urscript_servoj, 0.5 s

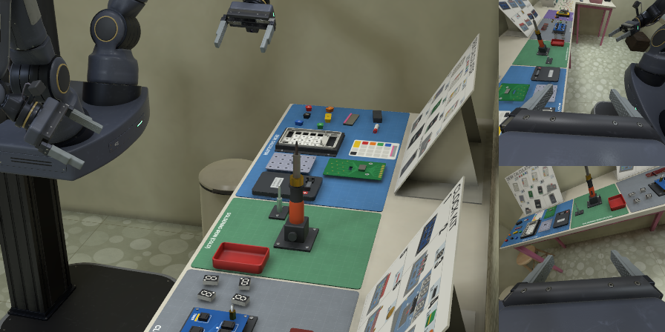R joints 84 -5 -4 144 65 64 41, 250 -351 961, 82 22 -53, 9 -96 -26, 110. L joints 0 23 -7 97 42 74 66, 451 104 1061, -4 -84 -53, -100 3 2, 110. Torso joints 493. Base. Camera 1080 -1793 1675, -28 86 -43, 95 30 -2
servoj([1.4631, -0.0835, -0.0652, 2.5093, 1.1414, 1.1141, 0.7224]) # right
rq_move(0) # right
servoj([-0.0015, 0.3946, -0.1224, 1.6911, 0.7253, 1.2859, 1.1500]) # left
rq_move(0) # left
set_torso([0.493])
set_base([0.000, 0.000, 0.0000])

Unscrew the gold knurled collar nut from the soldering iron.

servoj([1.4626, -0.0829, -0.0645, 2.5087, 1.1413, 1.1135, 0.7234]) # right
servoj([-0.0018, 0.3954, -0.1223, 1.6901, 0.7249, 1.2863, 1.1506]) # left
set_base([0.083, -0.112, 0.0001])
